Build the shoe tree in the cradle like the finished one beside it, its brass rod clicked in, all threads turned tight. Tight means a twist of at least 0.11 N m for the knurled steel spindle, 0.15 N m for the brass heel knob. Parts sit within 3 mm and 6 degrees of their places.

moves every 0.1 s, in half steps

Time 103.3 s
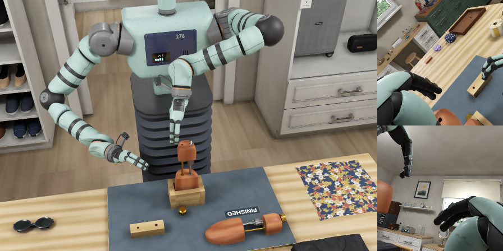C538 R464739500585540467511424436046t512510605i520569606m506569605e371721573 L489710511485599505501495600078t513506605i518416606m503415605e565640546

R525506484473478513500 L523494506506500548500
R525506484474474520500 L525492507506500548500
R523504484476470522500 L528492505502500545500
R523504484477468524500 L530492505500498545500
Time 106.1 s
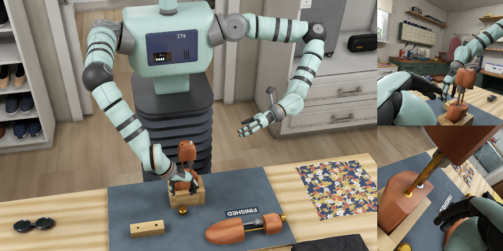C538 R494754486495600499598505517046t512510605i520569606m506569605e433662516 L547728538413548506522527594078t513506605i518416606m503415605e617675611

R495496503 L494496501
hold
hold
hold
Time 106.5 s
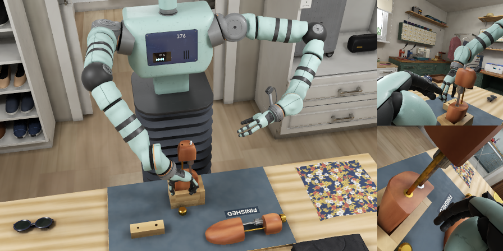C538 R494754487495600499598505517046t512510605i520569606m506569605e432661516 L547728538413549506522527594078t513506605i518416606m503415605e617675610

Re494506499
Re480520498 Le500500498
Re468536496
Re466540498
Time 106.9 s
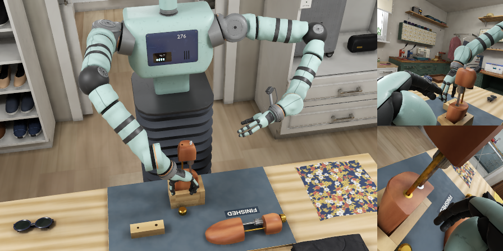C538 R494754487495600499598505517046t512510605i520569606m506569605e428665516 L547728538413548506522527594078t513506605i518416606m503415605e617675610

Re467542500
Re469548503
R499496504500500500500e471552505
Re472558509
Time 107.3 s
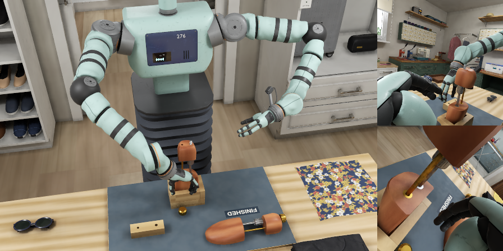C538 R494754487495600499598505517046t512510605i520569606m506569605e421675517 L547728538413549506522527594078t513506605i518416606m503415605e617675610

Re475562512
Re481562515
Re489566518
Re494562519
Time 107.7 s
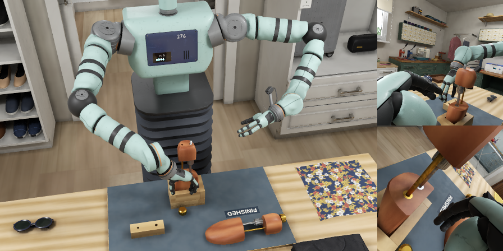C538 R494754487495600499598506517046t512510605i520569606m506569605e416689520 L547728538413548506522527594078t513506605i518416606m503415605e617675610

R496498499
L498498502
hold
hold
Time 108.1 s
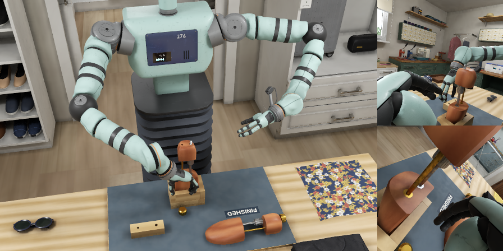C538 R494754487495600499598506517046t512510605i520569606m506569605e416693521 L547728538413548506522527594078t513506605i518416606m503415605e617675610

R498522502
R496550501t500505500i500498500m500498500
R496566501t500501500i500499500
R496574501m500499500
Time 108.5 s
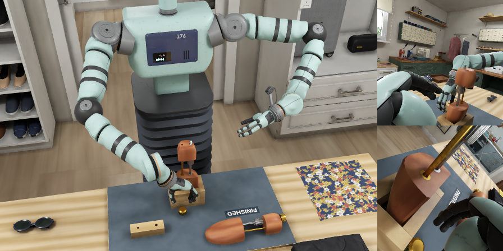C538 R494766486495600500598505517042t513512605i520568606m505568605e419698523 L547728538413549506522527594078t513506605i518416606m503415605e617675610

R496564501
R498546502
R498528502
R498516502
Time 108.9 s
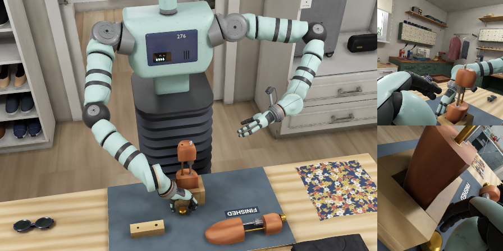C538 R494776486495600499598505517043t512512605i520568606m505568605e424704526 L547728538413548506522527594078t513506605i518416606m503415605e617675610

hold
hold
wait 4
R496498501
hold
